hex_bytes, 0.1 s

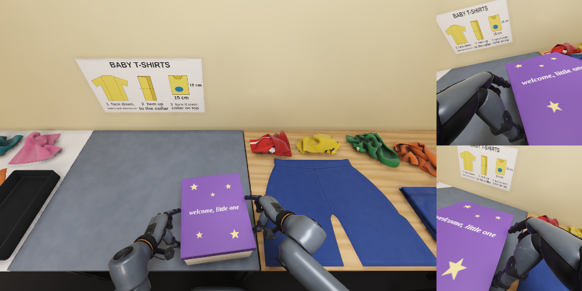R 122 664 261, -42 90 6, -5 -9 99, 66, tips 18 -8 122, 29 105 124, 6 44 75, -13 41 67. L -143 678 215, 41 90 17, 24 7 -97, 66, tips 18 9 122, 29 -105 124, 6 -43 75, -13 -40 67. Base. Head 0 49. Camera 798, 0 75 66, 100 0 0

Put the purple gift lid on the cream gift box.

7DF8037EC8008008004D68008008008008008008008008008008008007E17FD7F28008008004DF800800800800800800800800800800800800800800800800800
